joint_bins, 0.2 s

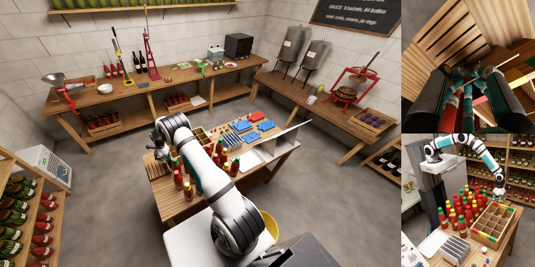R joints -8 65 75 0 40 99, 684 91 108, 0 0 -100, -2 -100 0, 21, tips 0 -19 146, 17 -6 147, 11 15 146, -11 15 146, -17 -5 147. Torso joints 862. Base. Camera 15 149 1010, 61 -33 -72, -47 -88 0

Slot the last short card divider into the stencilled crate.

128 129 127 128 128 128 29 128 130 129 125 129 128 126 126 128 130 126 128 131 128 128 128 128 128 128
